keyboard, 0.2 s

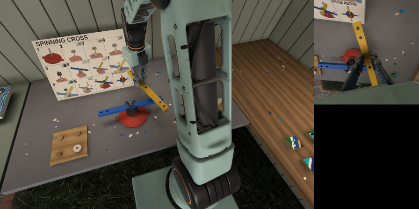R -78 504 508, -1 100 0, 80 0 60, 23. Base. Camera 647, 0 81 59, 100 0 0

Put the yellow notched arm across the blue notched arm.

> a22 r8 s24 e8 x10
